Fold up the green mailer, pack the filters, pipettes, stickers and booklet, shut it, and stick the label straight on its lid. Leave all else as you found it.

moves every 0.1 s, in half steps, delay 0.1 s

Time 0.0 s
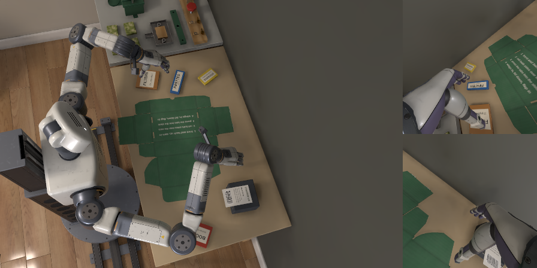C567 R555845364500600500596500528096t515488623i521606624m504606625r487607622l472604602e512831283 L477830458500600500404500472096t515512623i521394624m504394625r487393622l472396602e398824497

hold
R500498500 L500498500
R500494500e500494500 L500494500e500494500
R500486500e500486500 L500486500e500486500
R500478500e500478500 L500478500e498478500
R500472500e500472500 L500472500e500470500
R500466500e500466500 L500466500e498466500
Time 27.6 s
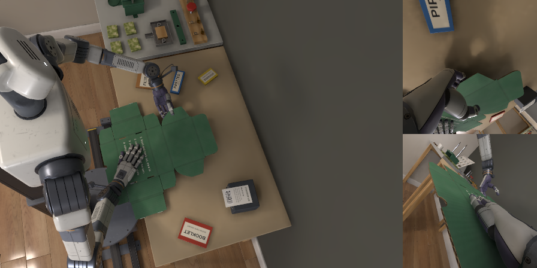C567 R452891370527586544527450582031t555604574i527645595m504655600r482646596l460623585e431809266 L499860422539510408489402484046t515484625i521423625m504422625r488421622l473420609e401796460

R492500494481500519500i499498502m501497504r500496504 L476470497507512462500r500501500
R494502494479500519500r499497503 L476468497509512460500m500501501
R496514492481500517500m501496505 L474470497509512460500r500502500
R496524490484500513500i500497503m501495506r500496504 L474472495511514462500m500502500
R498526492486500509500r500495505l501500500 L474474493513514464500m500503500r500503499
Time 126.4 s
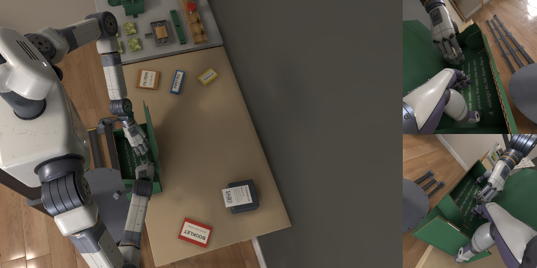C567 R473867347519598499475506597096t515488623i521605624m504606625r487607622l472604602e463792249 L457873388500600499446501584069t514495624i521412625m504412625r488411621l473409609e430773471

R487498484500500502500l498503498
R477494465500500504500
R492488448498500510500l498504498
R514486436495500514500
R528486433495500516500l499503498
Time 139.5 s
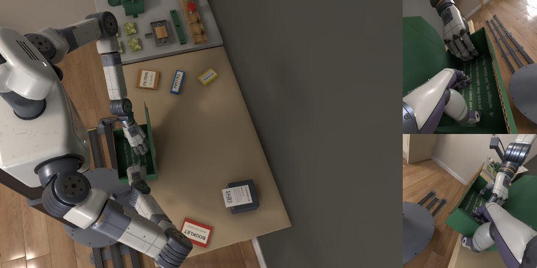C567 R460871349498600509475491596032t515525624i521572626m504572625r488578622l473569609e503771269 L457873388500600499446501584069t514495624i521412625m504412625r488411621l473409609e430773471

Rt500507498i499491498m500494499r500498499l500497500
R502500500t500506499i499490498m500494499 L502500502500500500500
R502500500t501506499i499490498m500494499r500498500l500498500
Rt501508498i500490498l500498500 L502502498
Rt501512497i500491498m500495499r500499500l500498500
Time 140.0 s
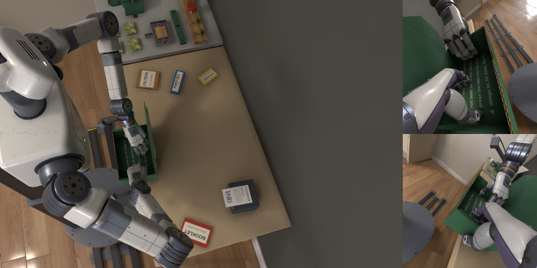C567 R460870349498600509475491596022t515530623i521567625m504567625r488576621l473565609e503771270 L457873388500600500446500584067t515494624i521412625m504412625r488411621l473409609e431773471

Rt501513496i500491498r500498500l500498500
Rt501514496i500490498m500495499r500498500 L498504502
R498502496498500500500t502516495i500489497m500494498r500498500l500499500 L500512506
R498502492496500500500t502517495i499488497r500498500l500499500 L498520510498498498500
R498502490t502518494i499487496m500493497r500497500 L498522510
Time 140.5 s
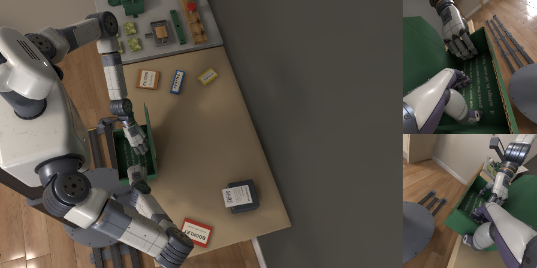C567 R460870349498600508475491596021t515531623i521567626m504567626r488573621l473563609e503771270 L457873388500600499446501584068t514495624i521412625m504412625r488411621l473409609e430773471

R500500488i499485496m500491497
R502500488t502517494i500483496r500497500 L498522508
R505500486t502518494i500482495m501489497r500497499l500498500
Rt502518493i499481494m501488496r500497499
Rt502519493i499480494r500497500l500497499
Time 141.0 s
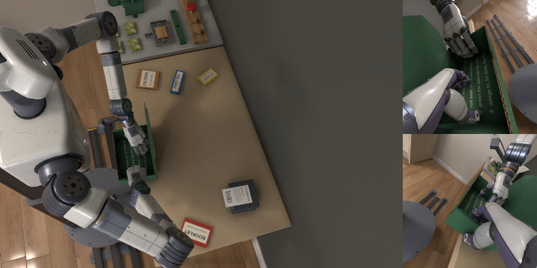C567 R460870348498600508474492596020t516534623i522569626m503569626r488569621l473563610e503770269 L457873388500600499445501584067t515493623i521411625m504411625r488411621l473409609e430773471

Rt502520492i499479493m501487495r500498500l500496499
Rt502521491r500498500
Rt502522490i499479493r500498500l500498500
Rt502524490i499479493l501498500
hold
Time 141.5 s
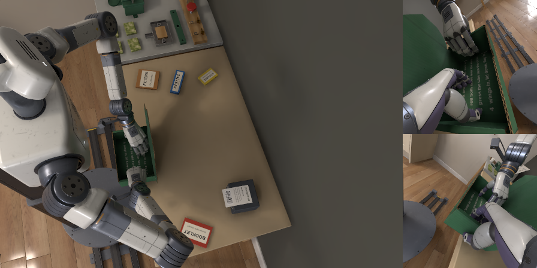C567 R460870347498600507474492596020t516533623i521568626m504568626r488567621l472562609e503770269 L457873388500600499445501584065t517491624i521411625m504411625r488411621l473409609e430773471

Rt503526489i499478493m500487496r500497499l500497499
hold
Rt503527488
hold
hold
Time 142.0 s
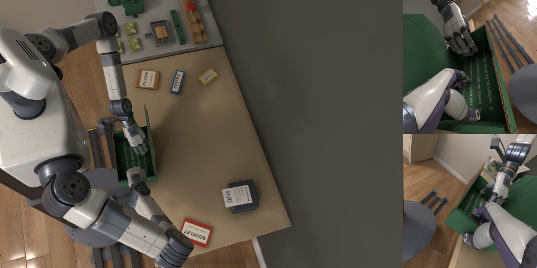C567 R460870347498600507474492596019t516533623i521567626m504567626r488566621l472561609e503770269 L457873388500600499445501584066t517492624i521411625m504412625r488411621l473409609e430773471

R504496498
R504494498
R504494498
hold
hold
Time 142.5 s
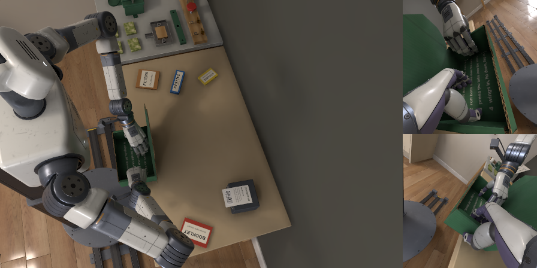C567 R460869347498600507474493596019t516533623i521567626m504567626r488566621l472561609e503769269 L457873388500600498445501584066t517492624i521411625m504412625r488411621l473409609e429773472

hold
R504492498
R504490500
R502490500t502529487i499477492m500486494r500499500
hold
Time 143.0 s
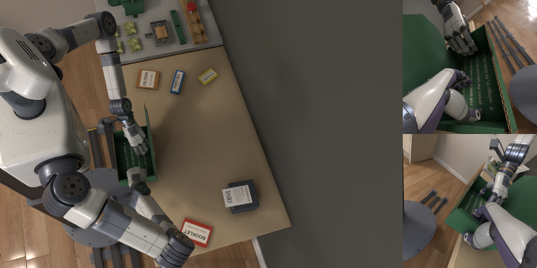C567 R460869346498600507474493596015t516535623i521565626m504565626r488565621l473561609e504769269 L457873388501600498445502584066t517492624i521412625m504412624r488411621l473409609e429773472

Rm501487495r500498500
hold
Rt504528487i500481493m501490496r500498500
Rr500498500
Rt503527486i499484494m500492497r500498500
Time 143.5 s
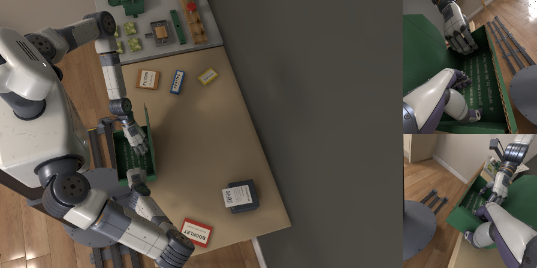C567 R460869345498600507475493597004t515539622i522557625m504557624r488562621l473559609e504768268 L457873388501600497445503584066t517493624i521412625m504413624r488411621l473409609e428774472

Rt503528486r500498500
R500492506r500498500
R502488506
R502488506r500498500
hold
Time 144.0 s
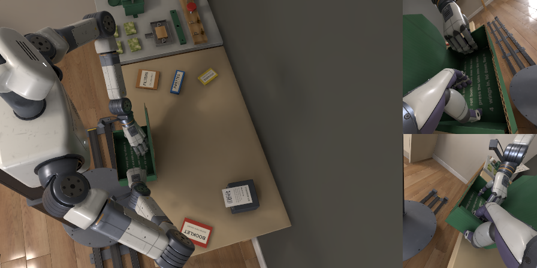C567 R460868345498600507475493597004t515539622i521557625m504557624r488559621l473559609e504768268 L457873388501600497445503584066t517493624i521412625m504413624r488411621l473409609e428774472

hold
Rr500498499
hold
L500520510m500499501
R502494506 L504482504t498503501i500498501m500497501r500499501l500498499
R502496506 L512438498t498507501i500494501m500494501r500495501l500495498
R502502502 L526402497t499508500i500493500m500493500r500493500l500493497
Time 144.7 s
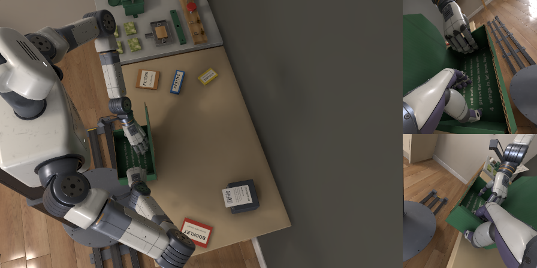C567 R460867346498600507475493596003t515539622i521558625m504557624r488558620l473559609e504768268 L458870388501600498445503583070t515495624i521410626m504411625r488410622l473410609e428773473

R504506500 L534398509t500506500m500494500e543410522
R528504507500498500500 L541412534500498500500l499497499
R555502516i499482492m500492497 L544430560500494500500i500499500l499497499
R571502523500496500500 L541458586498488500500l498496498
R573502525500496500500 L536482601498486500500
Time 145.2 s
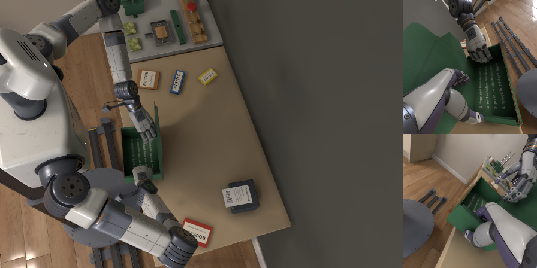C567 R468868348498600507474493596003t516540622i521558625m504557625r488557620l473559609e506766270 L467847396502600498443503582084t515502625i521404626m504404625r488403621l473404606e434752479

R573500523500496498500 L532496607498484498500
R573500521 L532498607498484498500l499498499
R573502519500498500500 L530500607498484498500
R573502521500496500500 L532500607498484498500l500498499
R571500523 L532500607498484498500
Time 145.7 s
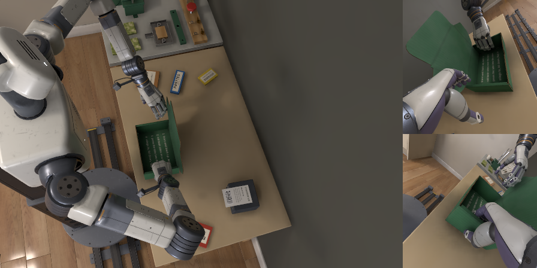C567 R487868354498600507470492595003t516540622i521558625m504558625r488558620l473559609e511760276 L476846424504600496432506573084t515503625i521404626m504404625r488403621l472405607e423740486

R573500523498498500500 L532498609498482498500
R573500523500498500500 L530500607498482498500
R567502520500498500500 L528500599498484498500
R548506514500498498500 L520498565
R526508507 L507500522
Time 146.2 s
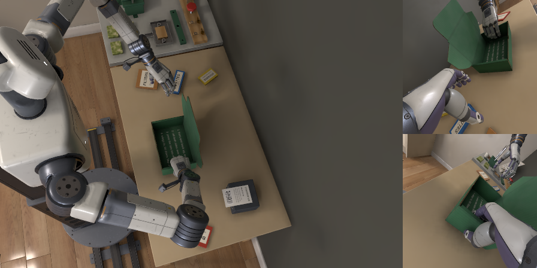C567 R505868359498600507468493594003t516540622i521558625m504558625r488558620l473559609e514757284 L485846451507600494422509562084t515503625i521404626m504404625r488403621l473405607e419735488

R508508500
R502504498500500500500
hold
hold
hold
hold
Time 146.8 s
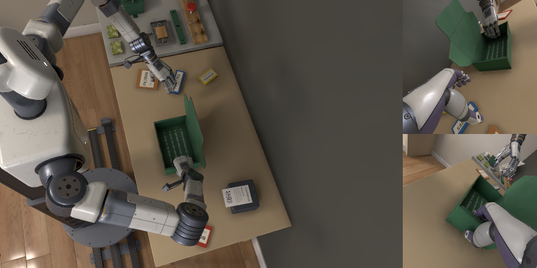C567 R507870360498600507467493594003t516540622i521558625m504558625r488558620l473559609e514758286 L485846452507600495422508562084t515503625i521404626m504404625r488403621l473405607e419734488

Rt502526487
R498498500 L498500500
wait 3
Rt501514494i499491497m501496498
Rt500501500i500499500m500499500r500499500
Rt500498500i500502500m500502500r500502500l500502500
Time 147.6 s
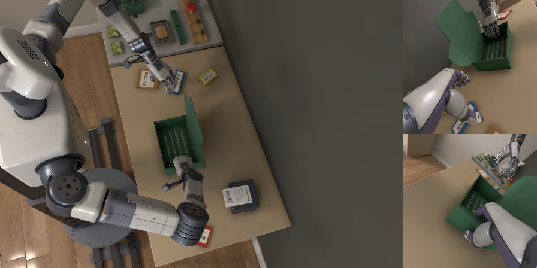C567 R507869360498600507468493594004t515539622i521558625m504558625r488558620l473559609e514758286 L485846452507600495422508562084t515503625i521404626m504404625r488403621l473405607e419734488

Rt500496500i500504500m499504500r500505500l500505500
Rt500490500i500510500m500511500r500510500l500509500
Rt500486501i500512499m500511500r500510501l500510501
Rt500490501i500508500r500507501l500508501 L500500498
Rt500495501i500502500r500504501
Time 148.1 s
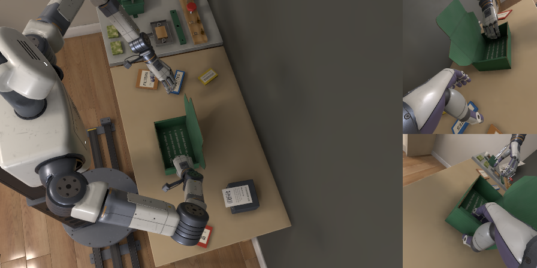C567 R507869360498600507468493594028t515526623i521570625m504569625r488568621l473570609e514758286 L485846452507600495422508562084t515503625i521404626m504404625r488403621l473405607e419734488

hold
hold
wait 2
R500486500
R498462502502504500500
R500442502502506500500
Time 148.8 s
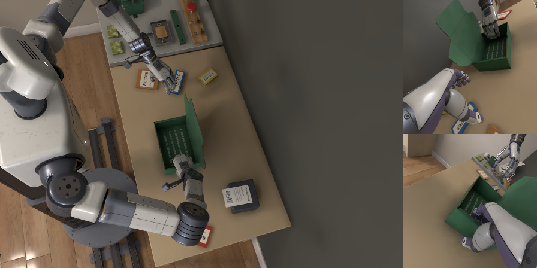C567 R507867360498600507468493594032t515524624i521570625m504571625r488571621l473572610e514757286 L485846452507600495422508562084t515503625i521404626m504404625r488403621l473405607e419734488

R498434502502506502500
R498434502502504502500
R496434500
R498448500
R500474500
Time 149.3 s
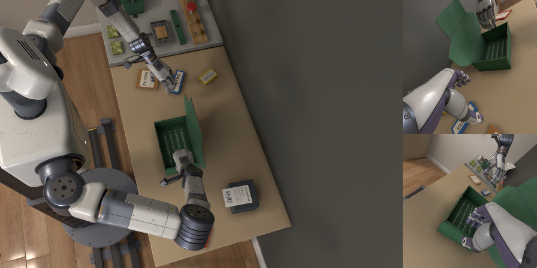C567 R506850360498600509471491595032t515524624i521570625m504571625r488571621l473572610e516743281 L485846452507600495422508562084t515503625i521404626m504404625r488403621l473405607e419734488

R500494500
hold
hold
R500500500 L500498500
hold
R500498500e500502496 Le492504502
